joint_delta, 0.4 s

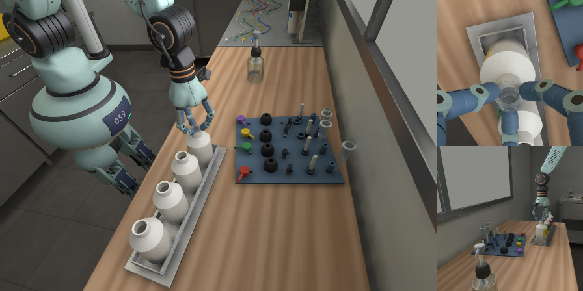R joints 11 28 116 -3 30 40, 436 -95 159, 2 -5 -100, 67 -74 5, 24, tips 0 -21 145, 17 9 145, -17 10 145. Torso joints 318. Base. Camera 642 -504 556, -23 64 -73, 97 23 -10

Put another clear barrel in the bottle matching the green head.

R488487456517540497519t500491501i509506501m491504501
